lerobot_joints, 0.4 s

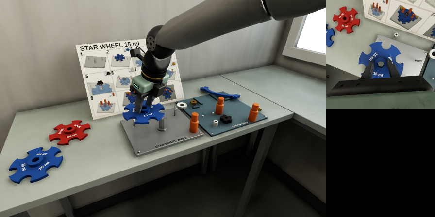R joints -11 43 -11 72 10 45 -4, 742 56 115, 34 2 -94, 5 -100 -1, 39. Torso joints 507. Base. Camera 336 399 422, 58 -63 -51, -73 -68 0
{"j1.pos": -10.9, "j2.pos": 43.1, "j3.pos": -10.7, "j4.pos": 72.4, "j5.pos": 10.2, "j6.pos": 45.2, "j7.pos": -4.4, "grip.pos": 36, "t1.pos": 507.1, "forward.pos": 0.0, "left.pos": 0.0, "turn_left.pos": 0.0}

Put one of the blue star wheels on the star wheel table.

{"j1.pos": -7.2, "j2.pos": 39.3, "j3.pos": -11.4, "j4.pos": 79.9, "j5.pos": 10.9, "j6.pos": 41.9, "j7.pos": -5.6, "grip.pos": 26, "t1.pos": 507.1, "forward.pos": -0.1, "left.pos": 0.1, "turn_left.pos": 0.0}
